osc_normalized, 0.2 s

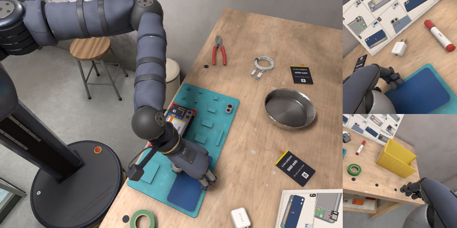R 372 13 281, 0 0 -100, 100 0 0, 96, tips 15 -12 123, 21 106 124, 4 106 125, -13 107 122, -28 104 102. L 573 352 29, 0 0 -100, -92 -40 0, 60, tips 15 -12 125, 24 -88 126, 6 -87 126, -10 -40 66, -21 -39 60. Base. Camera 700 217 616, -45 33 -83, 66 75 -6

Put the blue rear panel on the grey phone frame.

[0.000, 0.000, 0.000, 0.000, 0.000, 0.000, -1.00, 0.000, 0.000, 0.000, 0.000, 0.000, 0.000, 0.000, 0.000, 0.000, 0.000, 0.000, 0.000, 0.000, 0.000, 0.000, 0.000, 0.000, 0.000, 0.000, 0.000, 0.000, 0.07, 0.006, -0.015, 0.000, -0.006, 0.012, 0.000, 0.000, 0.017, 0.003, 0.001, -0.001, -0.020, -0.004, 0.001, -0.013, 0.000, 0.000, 0.000]
